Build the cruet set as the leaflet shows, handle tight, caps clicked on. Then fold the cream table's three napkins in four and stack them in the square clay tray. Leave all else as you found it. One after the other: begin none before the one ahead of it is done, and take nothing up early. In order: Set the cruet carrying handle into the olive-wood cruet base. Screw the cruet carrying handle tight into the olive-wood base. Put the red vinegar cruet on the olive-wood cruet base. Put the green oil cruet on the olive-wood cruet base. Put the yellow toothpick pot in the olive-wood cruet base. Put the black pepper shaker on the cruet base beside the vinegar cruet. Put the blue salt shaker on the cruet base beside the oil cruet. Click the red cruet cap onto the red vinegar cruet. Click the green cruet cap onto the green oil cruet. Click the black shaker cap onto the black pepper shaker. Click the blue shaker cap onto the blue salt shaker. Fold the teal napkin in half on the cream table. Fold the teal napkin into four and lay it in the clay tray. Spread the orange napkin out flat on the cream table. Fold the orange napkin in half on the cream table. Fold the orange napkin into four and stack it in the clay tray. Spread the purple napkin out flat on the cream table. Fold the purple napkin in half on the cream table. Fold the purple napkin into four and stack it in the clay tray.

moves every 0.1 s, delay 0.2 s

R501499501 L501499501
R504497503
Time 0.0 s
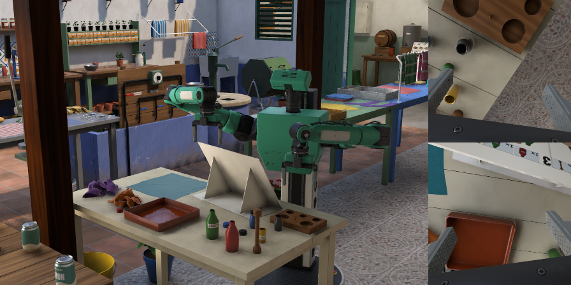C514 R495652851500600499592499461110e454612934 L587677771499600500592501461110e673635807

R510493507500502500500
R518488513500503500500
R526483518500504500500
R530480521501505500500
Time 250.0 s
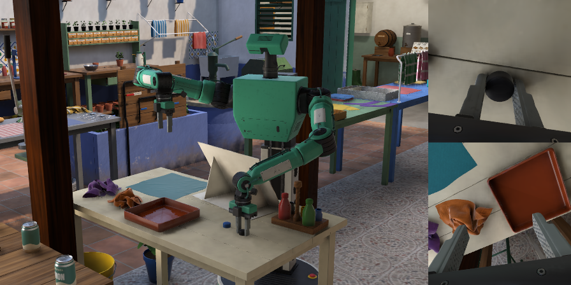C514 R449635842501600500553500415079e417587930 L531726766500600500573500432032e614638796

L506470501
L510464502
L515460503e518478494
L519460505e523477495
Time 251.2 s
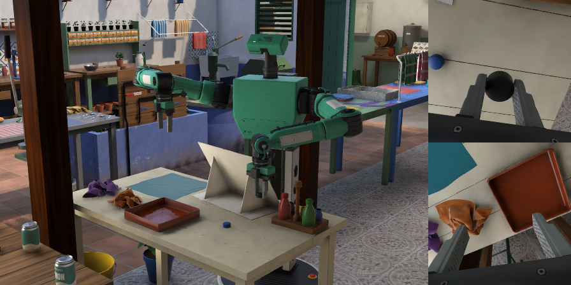C514 R449635842501600500553500415079e417588930 L550688774500600500573500432032e639618793

L532499533
L531499533
L532500534
L532499533
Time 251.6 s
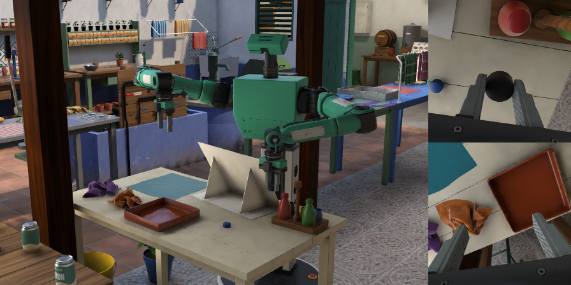C514 R449635842501600500553500415079e417587930 L563685787500600499573500432032e654615796

L532500533
L531502533e529501512
L527509529e525503511
L522515523e519506509
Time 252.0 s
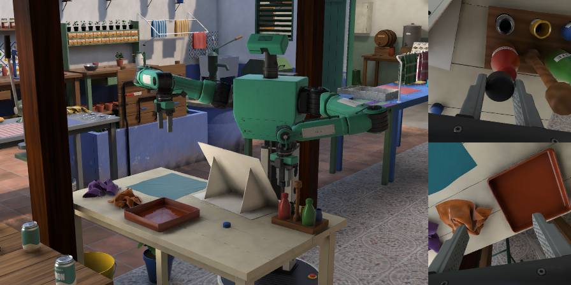C514 R449635842501600500553500415079e417587930 L576686800500600499573500432032e667616800

L515517515e511505505
L509514509e507506503
L504506505e503503501
hold
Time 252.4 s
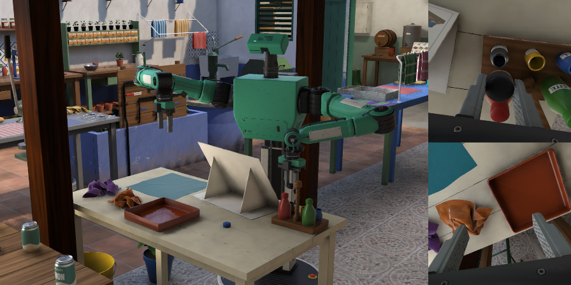C514 R449636842501600500553500415079e417587930 L584692808500600500573500432032e675618805

L501500501
hold
hold
hold
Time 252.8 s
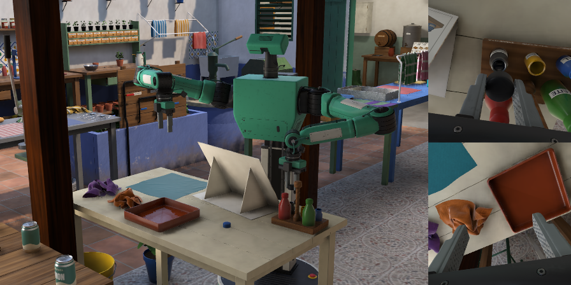C514 R449635842501600500553500415079e417587930 L585693809500600500573500432032e676618805

L500503501
L500507501
L500512500
L499515500
L499518500500500501500
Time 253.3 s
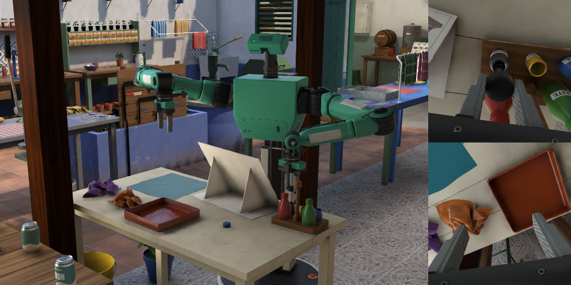C514 R449635842501600500553500415079e417587930 L585695809500600500573500432032e675619805

L499519500
L500518500
L500515501
L500511501
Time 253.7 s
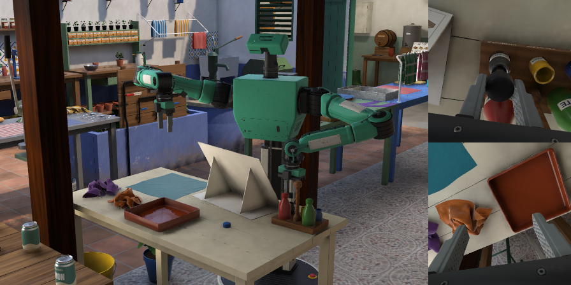C514 R449635842501600500553500415079e417587930 L584703809499600500573500432032e674623805

L500508501
hold
hold
hold
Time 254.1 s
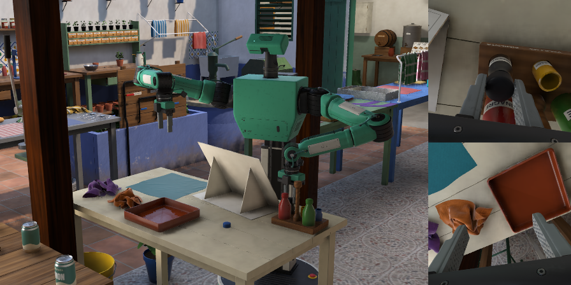C514 R449635842501600500553500415079e417587930 L584708809499600500573500432032e673625804

L501499501
L502500501
L502501501
hold
L501501501
L501502501
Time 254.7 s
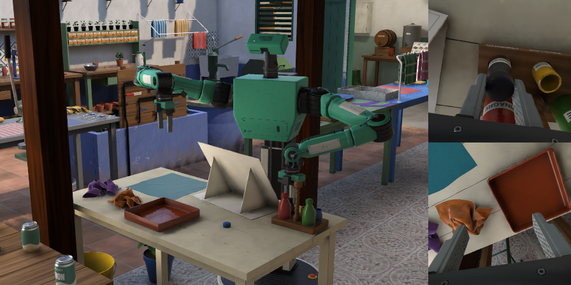C514 R449635842501600500553500415079e417587930 L584708809499600500573500432032e674626804

L501502501
L501499501
hold
hold
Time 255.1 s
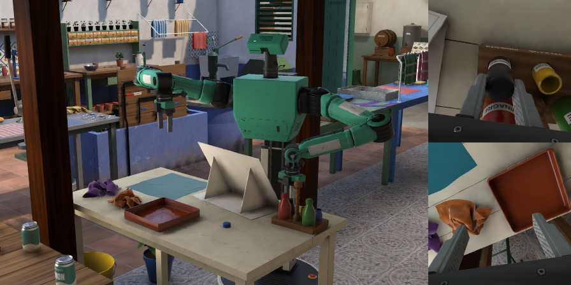C514 R449635842501600500553500415079e417587930 L584708809499600500573500432032e674626805

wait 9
L500499501
hold
L500498501
hold
L500500501
hold
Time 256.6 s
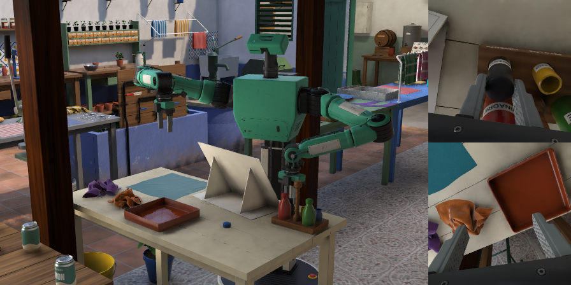C514 R449635842501600500553500415079e417587930 L584708809499600500573500432032e674626805

L501501501
L501501501
L501502501
L501499501
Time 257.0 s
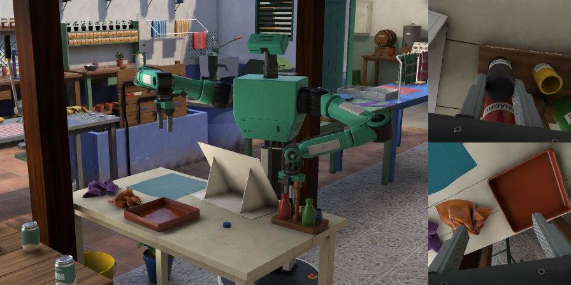C514 R449635842501600500553500415079e417587930 L584708809499600500573500432032e673626805

hold
hold
hold
hold
hold
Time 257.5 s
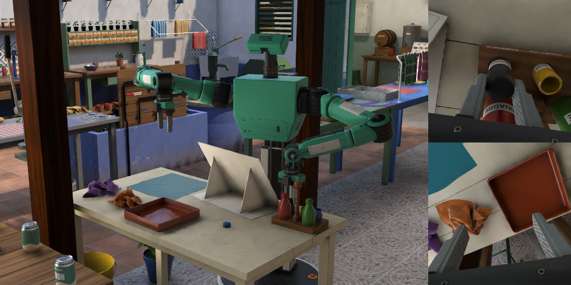C514 R449635842501600500553500415079e417587930 L584708809499600500573500432032e674626805

L500499500
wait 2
L500498501
L500499501
hold
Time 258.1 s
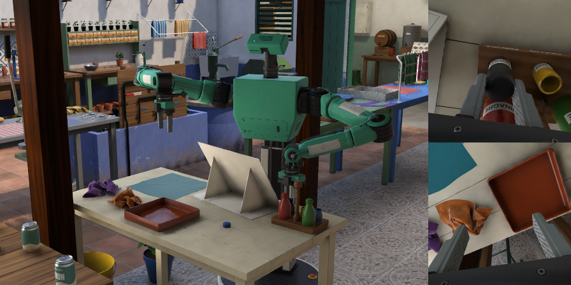C514 R449635842501600500553500415079e417587930 L584708809499600500573500432032e674626805

L501501501
L501502501
hold
L501499501
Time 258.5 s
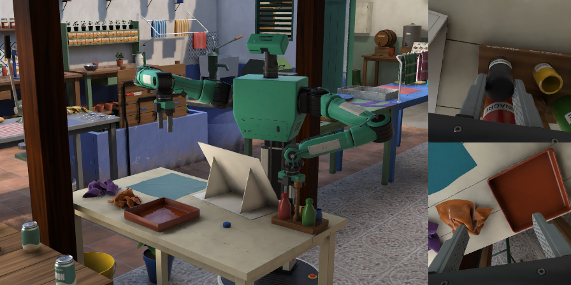C514 R449635842501600500553500415079e417587930 L584708809499600500573500432032e673626804

hold
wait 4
L500499500499500501500
L501498501496500503500
L502497501494500505500
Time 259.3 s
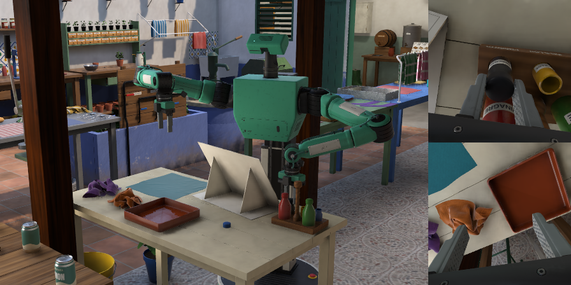C514 R449635842501600500553500415079e417587930 L584708809499600500573500432032e674626805

L502498502494500506500
L501499502495500505500
hold
L500501501
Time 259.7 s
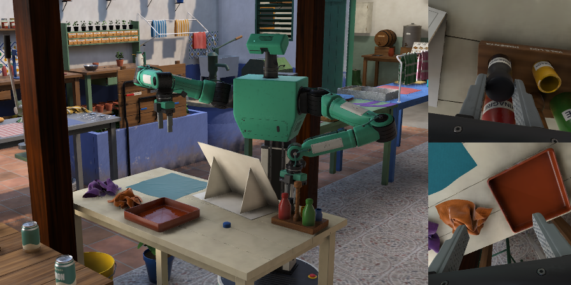C514 R449635842501600500553500415079e417587930 L585708809493599492573500432032e677626807

hold
L500501501
L500500500
L500500500
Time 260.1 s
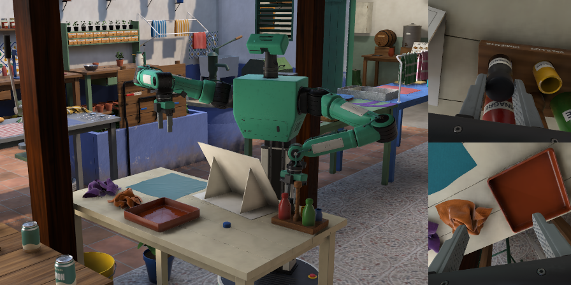C514 R449635842501600500553500415079e417587930 L585708809492599491573500432032e678627807

L499500500
L499500500
hold
L500500500
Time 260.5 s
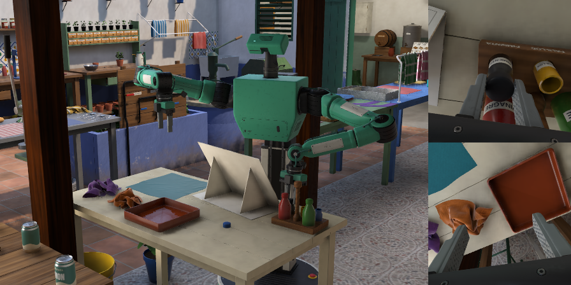C514 R449635842501600500553500415079e417587930 L584709809492599491573500432032e678627807

L500500500501500499500
L500500500503500498500
L501500500503500497500
L501501501503500497500
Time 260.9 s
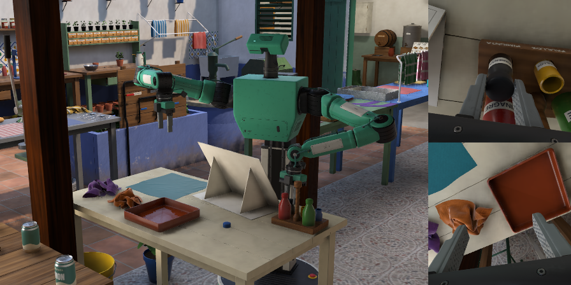C514 R449635842501600500553500415079e417587930 L584709809492599492573500432032e677627807

L501501501504500496500
L501501501504500497500
L501501502503500497500
hold
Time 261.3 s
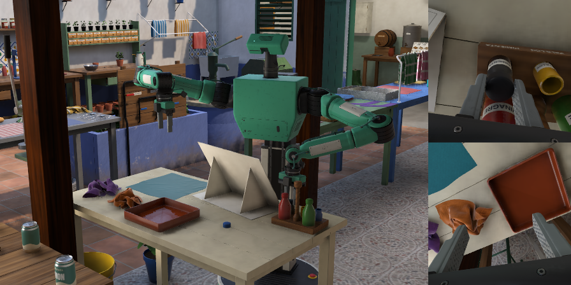C514 R449635842501600500553500415079e417587930 L584709809497600498573500432032e675627805

L501501501
hold
L501502501
hold
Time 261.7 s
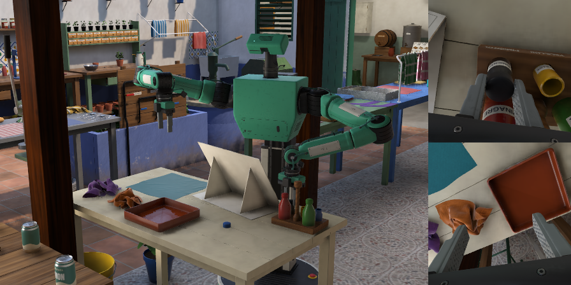C514 R449635842501600500553500415079e417587930 L584710809499600500573500432032e673627805

L500501501
L500499500
hold
hold
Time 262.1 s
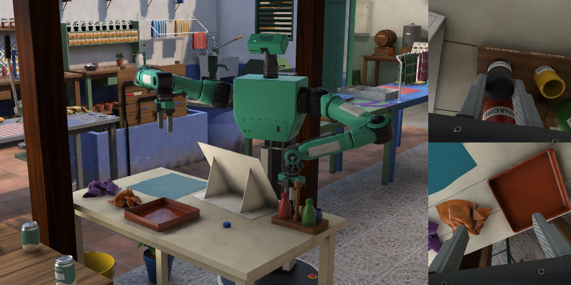C514 R449635842501600500553500415079e417587930 L584711809499600500573500432032e673628805

hold
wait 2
L501501501
L501504501
L500505501
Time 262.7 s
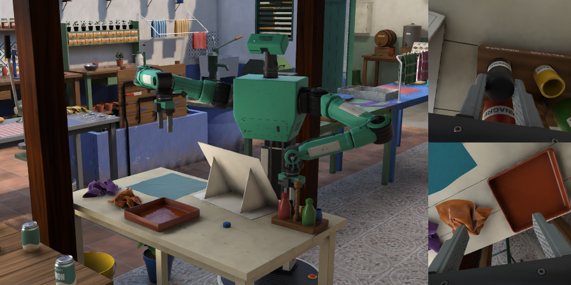C514 R449635842501600500553500415079e417587930 L584711809499600500573500432032e673627805

L500506500
hold
L500506500
hold
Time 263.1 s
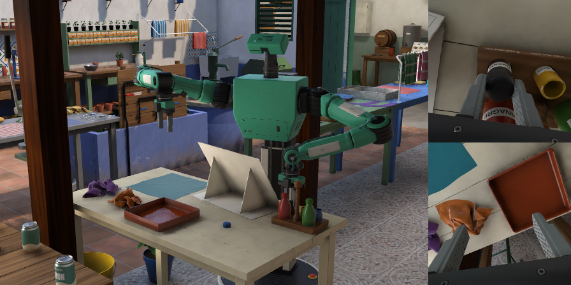C514 R449635843501600500553500415079e417587930 L584711809500600500573500432032e673628805

L501507500
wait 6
L501500500
hold
hold
hold
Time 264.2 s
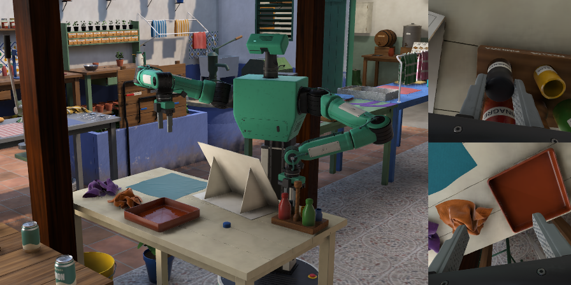C514 R449636842501600500553500415079e417587930 L584711809499600500573500432032e673628805

L501499501
hold
hold
hold
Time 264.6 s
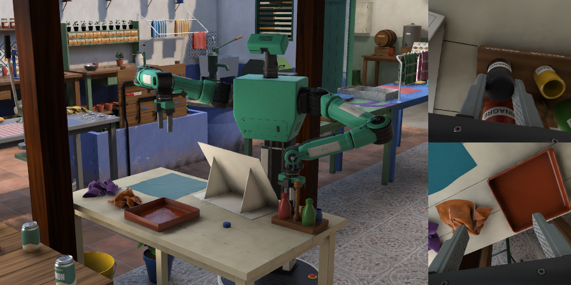C514 R449635842501600500553500415079e417587930 L584711809499600500573500432032e674628805

L500499501500500500518
hold
hold
hold
hold
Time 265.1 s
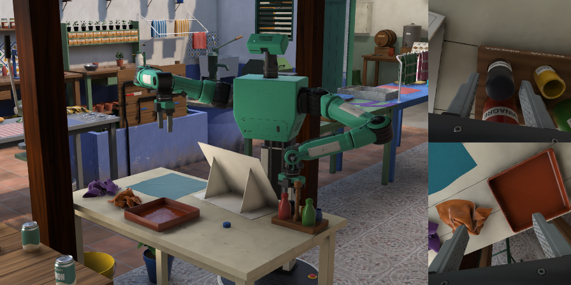C514 R449635842501600500553500415079e417587930 L584711809499600500573500432050e673628805

hold
L500495501
L500489501
L500476500
L501465500
L500458500
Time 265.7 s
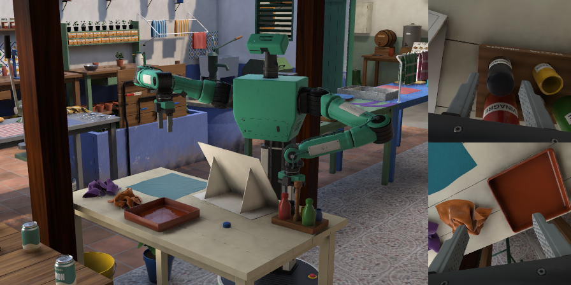C514 R449635842501600500553500415079e417587930 L584709809499600500573500432050e674627805

L498457499500500499500
L491460493e492481494
L484467485
L476480477
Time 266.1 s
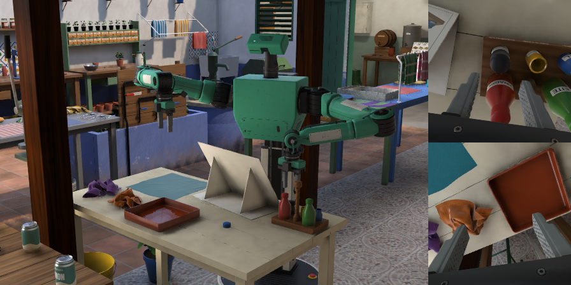C514 R449635842501600500553500415079e417587930 L584691808500600499573500432050e676621805

L472492472501500499503
L469499470
L469500469
L469500469e468500489
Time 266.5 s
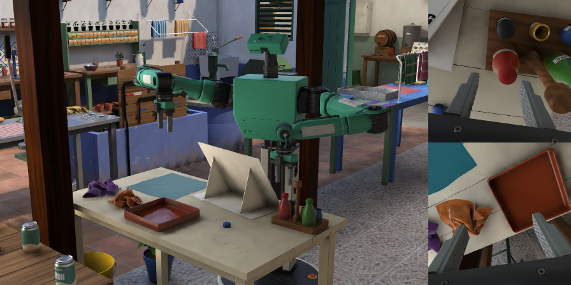C514 R449635842501600500553500415079e417587930 L573684798501600501573500432053e667617801

L469499469e467499490
L469500469e465500491
L469500469e464500492
L468500470499500501503
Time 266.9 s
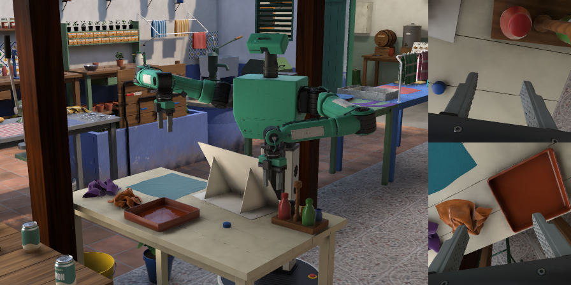C514 R449635842501600500553500415079e417587930 L560684785501600501573500432053e653617796

L467502474
L464508485
L462514497
L463518508
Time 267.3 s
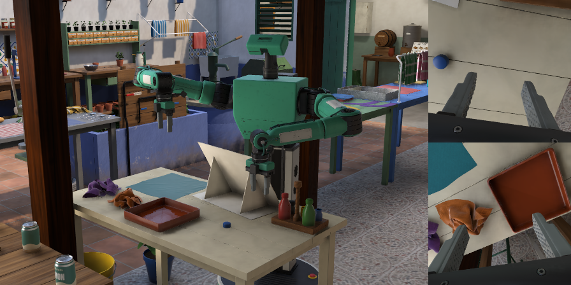C514 R449635842501600500553500415079e417588930 L546685773500600501574500432056e639617793

L464520514
L465521516e463513504
L465522517e461510505
L468525517e466514507
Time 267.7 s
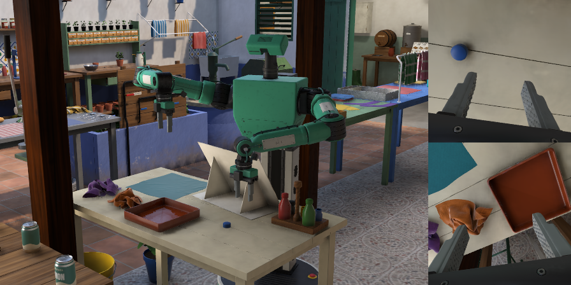C514 R449635842501600500553500415079e417588930 L530693775500600501573500432056e623622792

L474528518e469518507
L482529516
L491529515
L497524512
